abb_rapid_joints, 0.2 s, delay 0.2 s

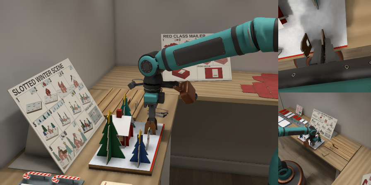R joints 7 -10 121 0 69 159, 525 -58 57, 0 0 -100, 25 -97 0, 5. Base. Camera 104 933 548, 41 -85 -33, -90 -43 0
MoveAbsJ [7.0,-10.4,121.0,-0.3,69.5,158.7], vmax, fine, tool0;
g_MoveTo 5.4;
Set_base [0.0,0.0,0.0];

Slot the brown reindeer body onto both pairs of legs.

MoveAbsJ [8.9,-9.6,114.9,0.1,74.7,148.6], vmax, fine, tool0;
g_MoveTo 22.4;
Set_base [-0.1,0.2,0.0];
